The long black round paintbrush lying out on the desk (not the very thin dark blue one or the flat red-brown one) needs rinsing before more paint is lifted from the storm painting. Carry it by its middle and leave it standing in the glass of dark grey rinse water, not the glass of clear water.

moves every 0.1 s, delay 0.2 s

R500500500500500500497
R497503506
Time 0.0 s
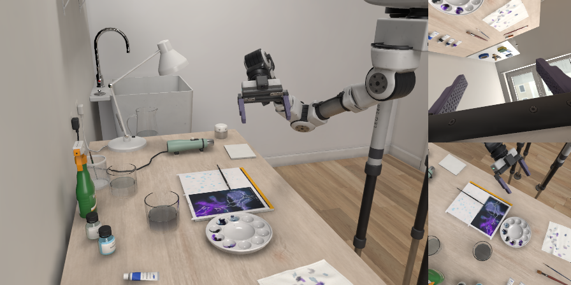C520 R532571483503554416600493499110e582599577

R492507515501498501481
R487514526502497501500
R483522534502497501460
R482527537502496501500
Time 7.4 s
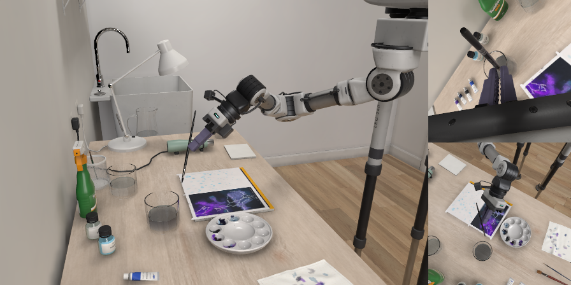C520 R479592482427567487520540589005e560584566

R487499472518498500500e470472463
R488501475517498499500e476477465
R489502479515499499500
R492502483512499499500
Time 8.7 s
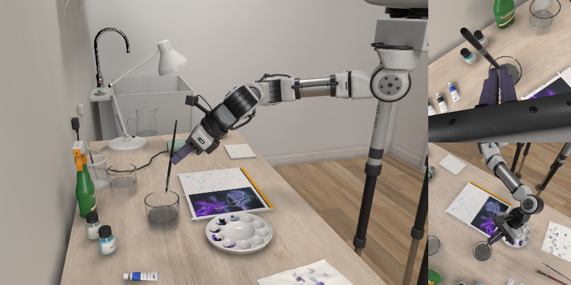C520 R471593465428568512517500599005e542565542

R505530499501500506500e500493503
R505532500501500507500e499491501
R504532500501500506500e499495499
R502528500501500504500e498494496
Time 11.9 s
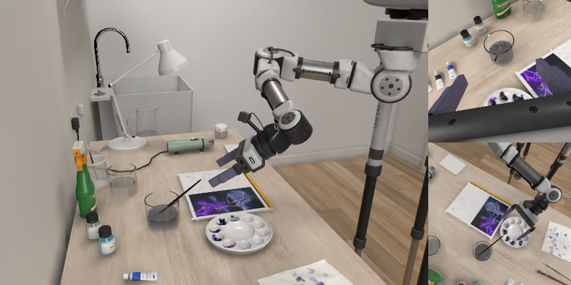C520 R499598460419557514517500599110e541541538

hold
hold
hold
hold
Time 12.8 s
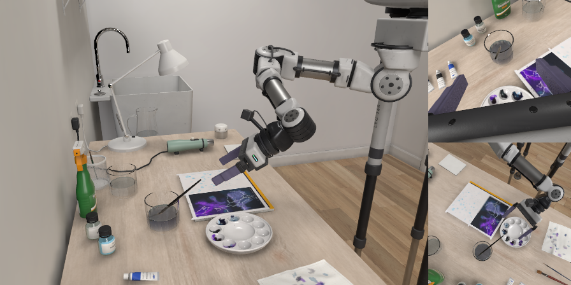C520 R499598460419557514517500599110e541541538

done
